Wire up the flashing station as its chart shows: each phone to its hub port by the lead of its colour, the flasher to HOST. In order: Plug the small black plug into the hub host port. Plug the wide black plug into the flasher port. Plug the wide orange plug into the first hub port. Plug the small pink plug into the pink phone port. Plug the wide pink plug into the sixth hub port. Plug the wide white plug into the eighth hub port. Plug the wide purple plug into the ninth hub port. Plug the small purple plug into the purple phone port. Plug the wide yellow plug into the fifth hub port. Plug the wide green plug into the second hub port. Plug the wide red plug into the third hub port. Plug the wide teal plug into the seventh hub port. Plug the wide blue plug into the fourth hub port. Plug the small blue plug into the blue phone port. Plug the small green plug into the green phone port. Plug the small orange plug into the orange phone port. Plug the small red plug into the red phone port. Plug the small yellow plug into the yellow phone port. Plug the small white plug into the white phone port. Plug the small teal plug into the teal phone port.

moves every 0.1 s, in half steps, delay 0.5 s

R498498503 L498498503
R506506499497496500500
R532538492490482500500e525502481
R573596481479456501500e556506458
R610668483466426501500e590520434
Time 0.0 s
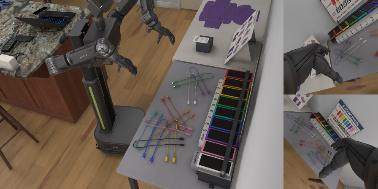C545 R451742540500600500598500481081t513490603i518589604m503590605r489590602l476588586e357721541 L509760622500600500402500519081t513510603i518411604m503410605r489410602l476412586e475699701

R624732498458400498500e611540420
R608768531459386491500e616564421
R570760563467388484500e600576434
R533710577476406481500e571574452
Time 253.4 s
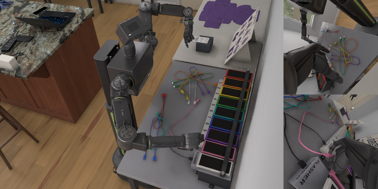C545 R538814460524597494525500597001t510529589i517548593m506538552r491537546l481536542e451761442 L553786653536591482552496585061t513511603i513411604m505463563r492466556l482467550e480736689

hold
hold
hold
hold
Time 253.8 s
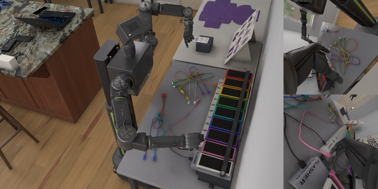C545 R538814460524597494525500597002t510529589i515548593m506538553r491537546l481536542e451761442 L553786653536591482552496585061t513511603i513411604m505463563r492466556l482467550e480736689

Rt504512493
hold
hold
hold
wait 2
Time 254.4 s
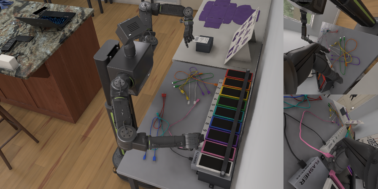C545 R538814460524597494525500597002t511528589i515548593m506538553r491537546l481536542e451761442 L553786653536591482552496585061t513511603i513411604m505463563r492466556l482467550e480736689

hold
hold
hold
hold
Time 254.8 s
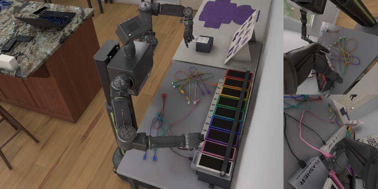C545 R538814460524597494525500597002t512528589i515548593m506538553r491537546l481536542e451761442 L553786653536591482552496585061t513511603i513411604m505463563r492466556l482467550e480736689

hold
Rt504512493
hold
hold
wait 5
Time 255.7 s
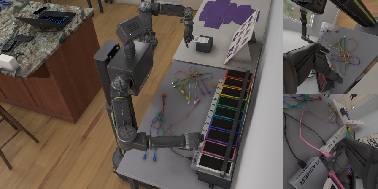C545 R538814460524597494525500597002t513528589i515547593m506538553r491537546l481536542e451761442 L553786653536591482552496585061t513511603i513411604m505463563r492466556l482467550e480736689

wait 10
Rt504512493i502489493
R489496504
R473492512
R451494520500502500500
R432500528500504503500
R417512531502506504500t503514492i500488492
R409524535502508507500t503516491i500486490
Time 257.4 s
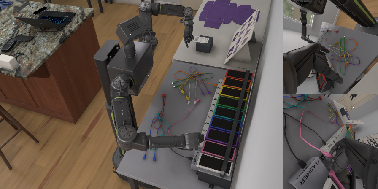C545 R538814460524597494525500597002t514528589i518547592m506538553r491537546l481536542e451761442 L553786653536591482552496585061t513511603i513411604m505463563r492466556l482467550e480736689

R403532536502508507500t504519489i502484489
R402538537502510507500t504521486i504482487
R399540538504510508500t504523483i504481485
R398540539504510508500t504525480i505479483
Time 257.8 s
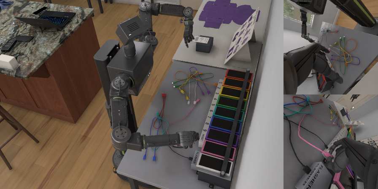C545 R528814464523597493527501596002t515528589i517547592m506538553r491537546l481536542e441760441 L553786653536591482552496585061t513511603i513411604m505463563r492466556l482467550e480736689

R399540541504510508500
R401540539505508507500
R410544534505508507500
R426550526503508505500
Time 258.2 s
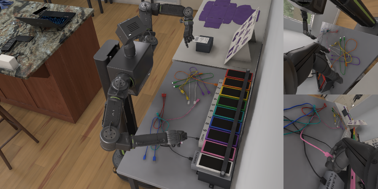C545 R512820470519598492533501595002t515528590i516547592m506538553r491537546l481536542e427759442 L553786653536591482552496585061t513511603i513411604m505463563r492466556l482467550e480736689

R451548517503506505500
R478540508502504504500
R504532498
R527530488
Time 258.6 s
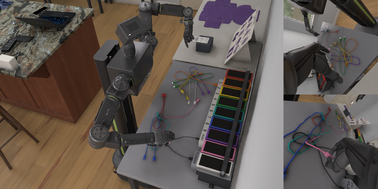C545 R496827476515599494538500593002t515528591i516547592m506538553r491537546l481536542e415757445 L553786653536591482552496585061t513511603i513411604m505463563r492466556l482467550e480736689

R540528481
R550524478
R551516477
R550510478
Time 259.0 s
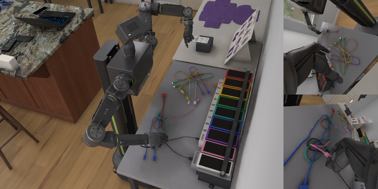C545 R490834478513599494540500592002t515528591i516547592m506538553r491537546l481536542e414757446 L553786653536591482552496585061t513511603i513411604m505463563r492466556l482467550e480736689

R540508481t504525479i505479485
Re525504494
hold
hold
